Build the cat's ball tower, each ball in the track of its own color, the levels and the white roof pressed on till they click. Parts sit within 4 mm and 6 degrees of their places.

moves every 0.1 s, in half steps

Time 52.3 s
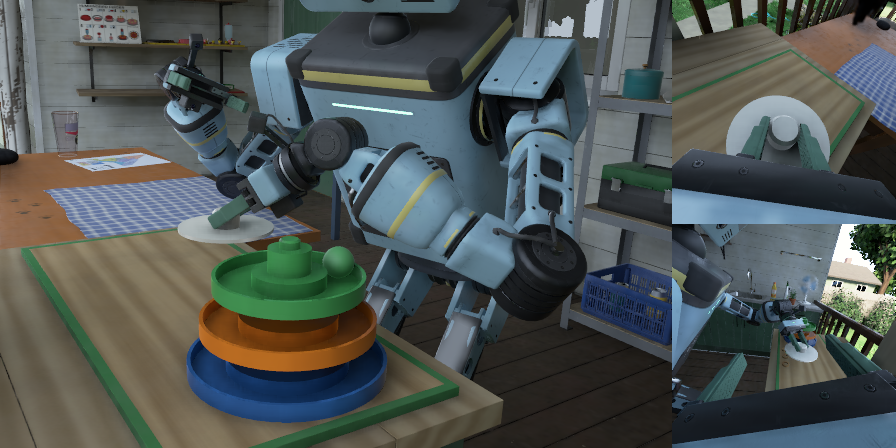C516 R446531561551507414421464450110e444585652 L460568490424559526533500595039e565572453

L531454417500464500500
L530456419500464500500
L530460419500464500500
L528462419500464500500
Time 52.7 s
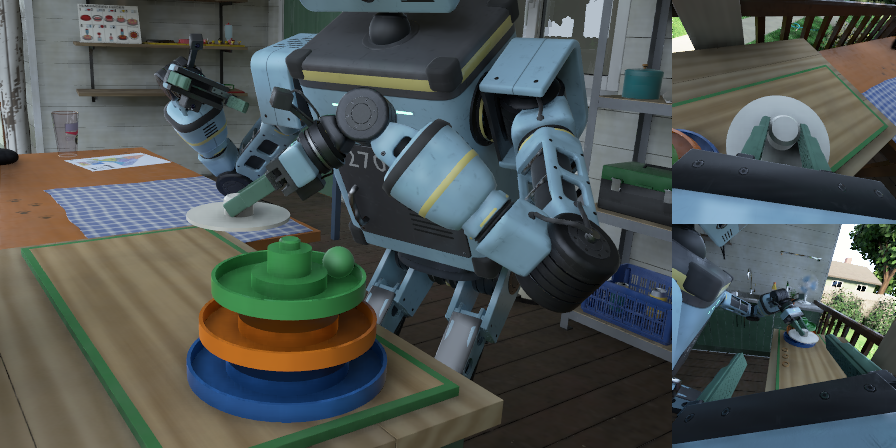C516 R446531561551507414421464450110e444585652 L467559472420559505506500600039e573567449

L530464419500464500500
L532466420500464500500e528472486
L534466415500464500500
L536466411500464500500
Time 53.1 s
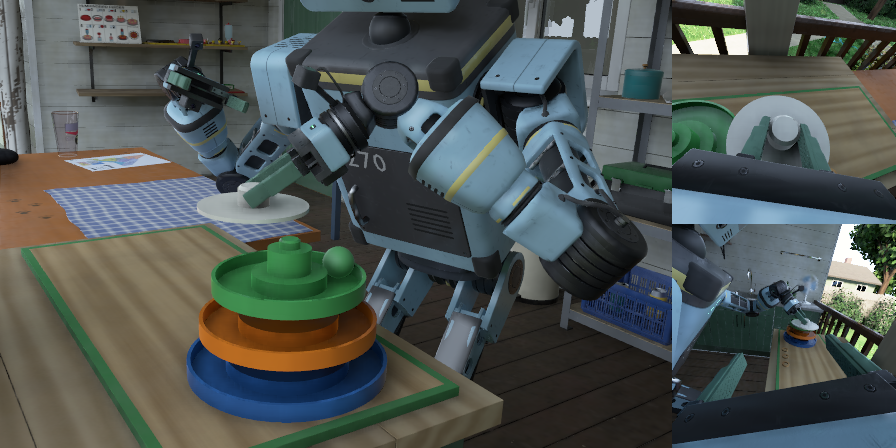C516 R446530561551507414421464450110e444585652 L474552454421559484479499598039e579561446

L537468407500464500500
L538470405498466499500
L540476400498468499500
L539488408500476500500
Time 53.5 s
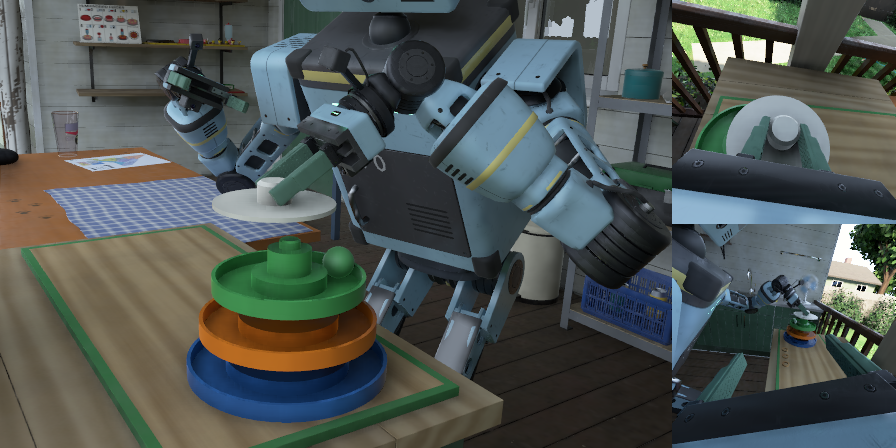C516 R446531561551507414421464450110e444585652 L483546434428559465456500590039e584557444

L533502423500484500500
L523514447500490500500
L512520472
L505516489
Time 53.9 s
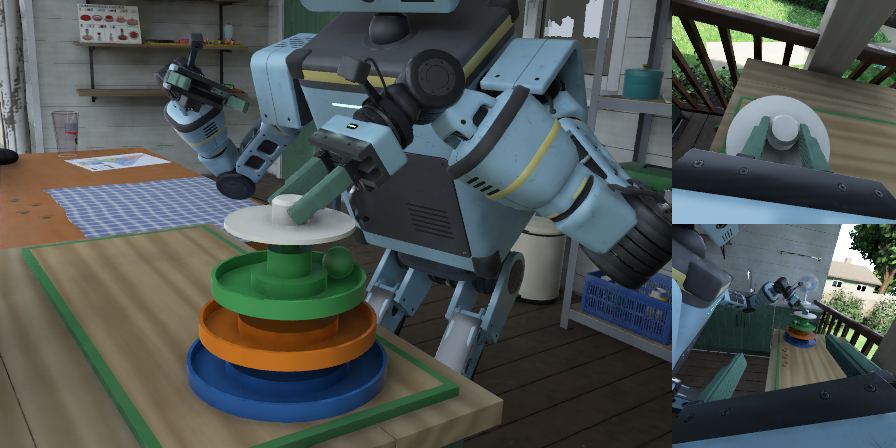C516 R446531561551507414421464450110e444585652 L487549424430559461451500587039e590557445

L501508498
hold
hold
hold
L499506502
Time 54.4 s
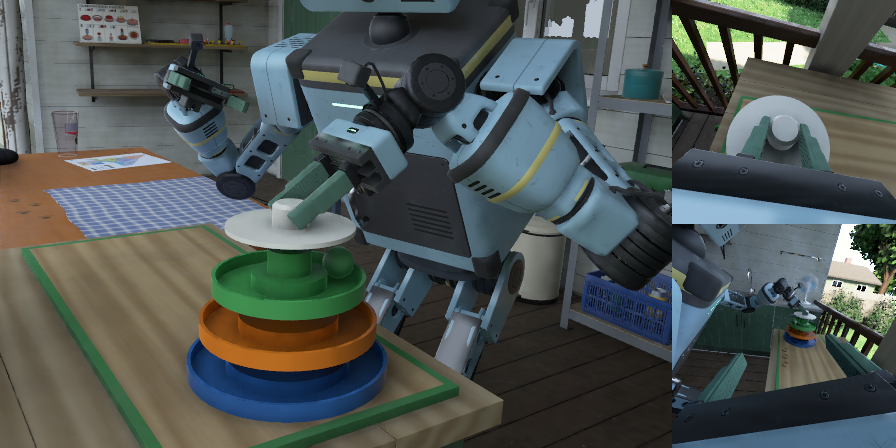C516 R446531561551507414421464450110e444585652 L487550424430559461451500587039e591557445

L499514502
L500516500
L501514498
L500514500
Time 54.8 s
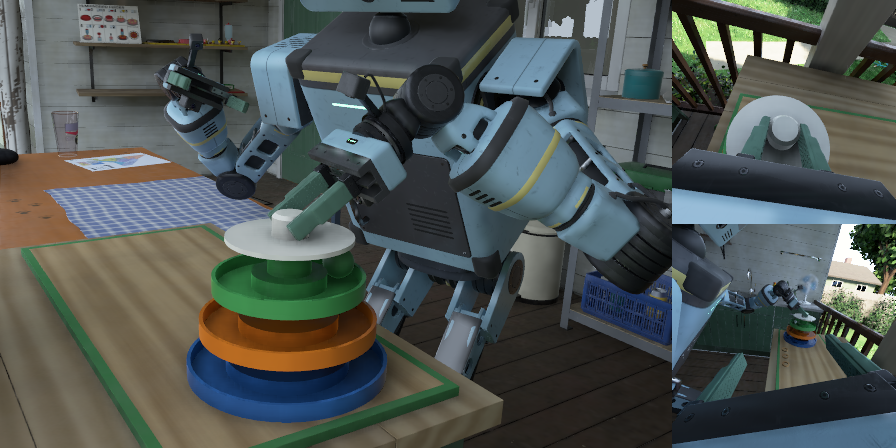C516 R446531561551507414421464450110e444585652 L487553424430559461451500587039e592559446

L500516500
L502518501
L502522501
L500530500501500498500
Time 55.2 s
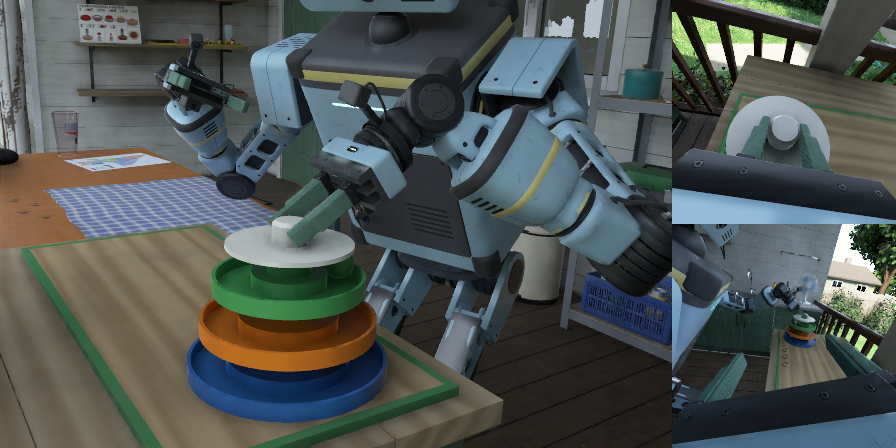C516 R446530561551507414421464450110e444585652 L487554424429558460451501587039e593560447

L500536500
L500538500
L502536501
L502526501
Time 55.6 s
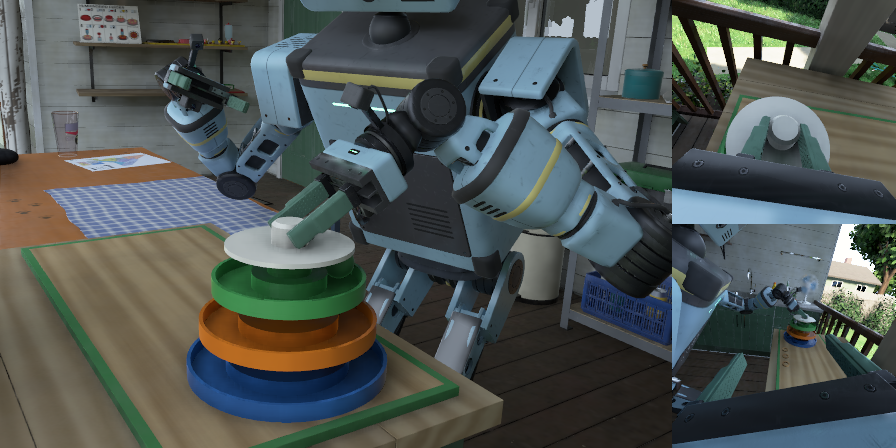C516 R446531561551507414421464450110e445585652 L487555424428556459451501587039e594561447

L502516501
L502508501
L502504501
hold
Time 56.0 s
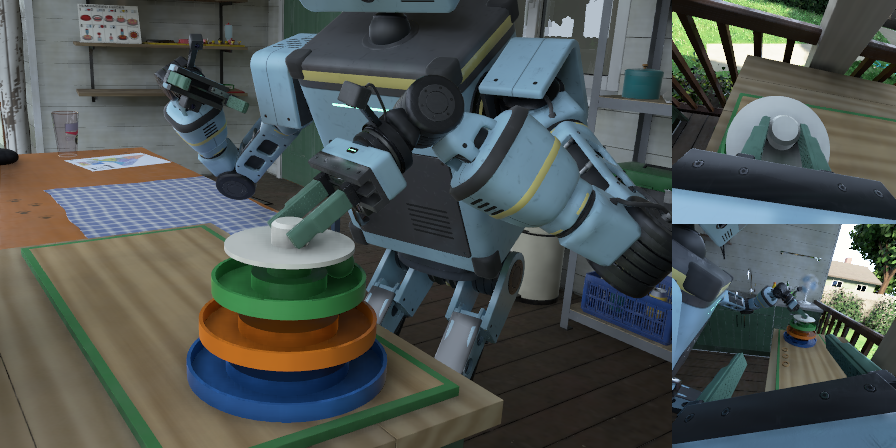C516 R446531561551507414421464450110e444585652 L487555424429558460451500587039e593560447

hold
L502504501502500496521
hold
hold
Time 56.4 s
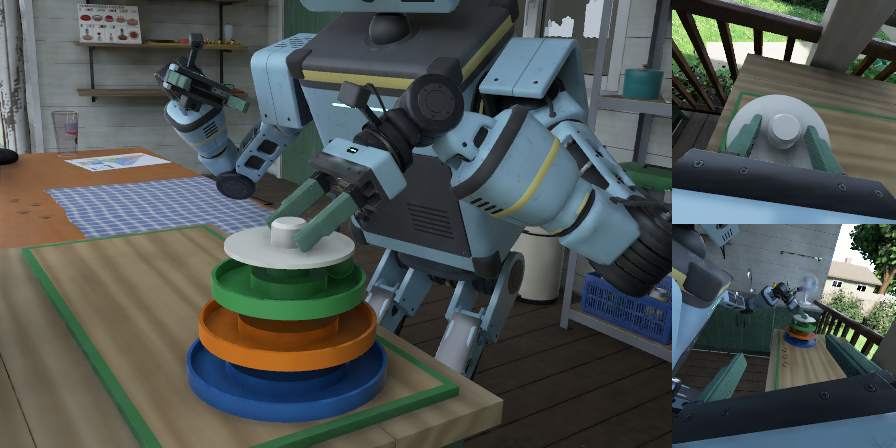C516 R446530561551507414421464450110e444585652 L487555424430559460451500587060e592560447

hold
L504496502
L508484506
L525468513
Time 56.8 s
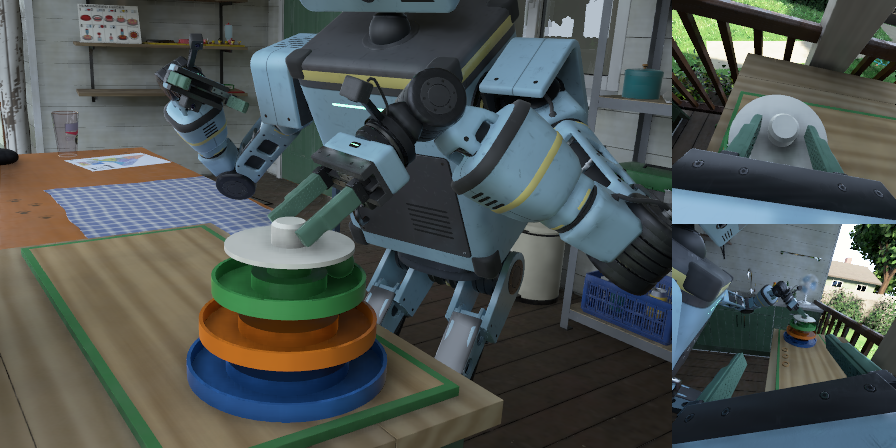C516 R446531561551507414421464450110e444585652 L488553425430560461451500587060e593559446

L546454524e536470496
L561448535e551464498
L570450541
L568460540
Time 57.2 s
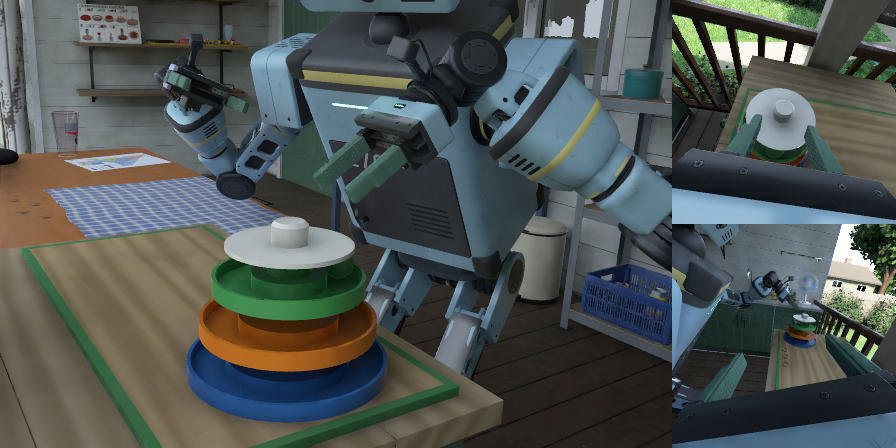C516 R446531561551507414421464450110e445585652 L502542432430559460451501587060e602552446

L559468534
L546478526
L530488517
L516494509
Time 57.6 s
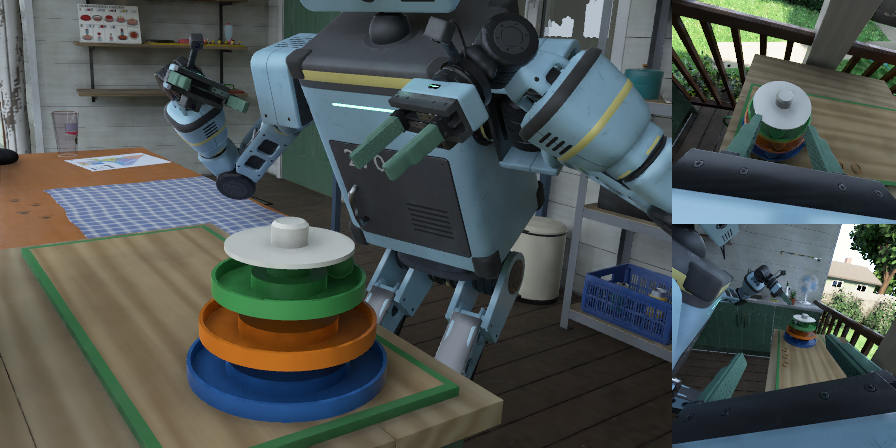C516 R446530561551507414421464450110e444585652 L510538437430559460451501587060e612548448

hold
hold
hold
hold
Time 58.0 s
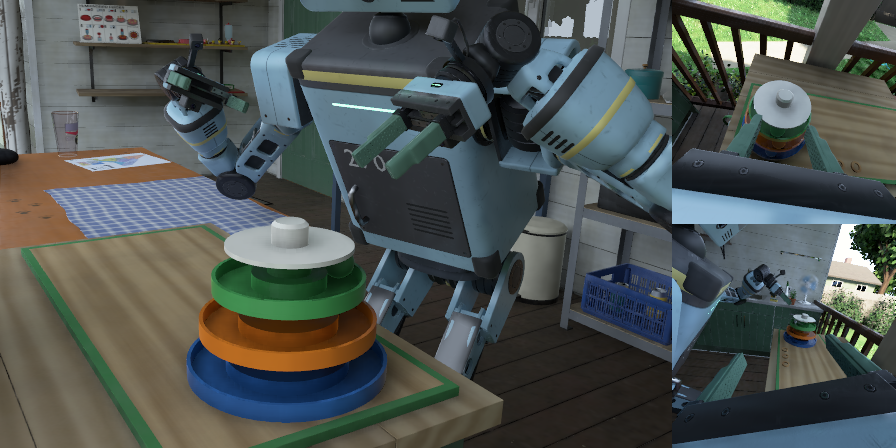C516 R446530561551507414421464450110e444585652 L511538437430560461451501587060e612547448

hold
hold
hold
hold
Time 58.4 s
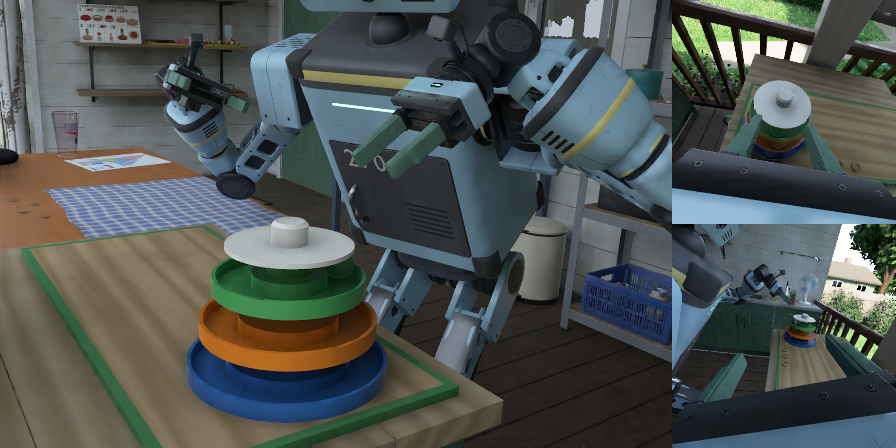C516 R446531561551507414421464450110e444585652 L511538437430560461451501587060e612547448

done
